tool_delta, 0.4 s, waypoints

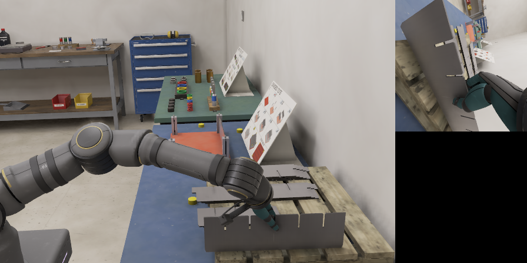R 155 500 808, 50 87 1, -2 0 100, 0, tips 13 34 104, 20 45 105, 5 45 105. Base. Camera 1444, -1 32 95, 100 3 0

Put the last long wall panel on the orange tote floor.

R490500484t502512495i499494498m500493497 B500500500
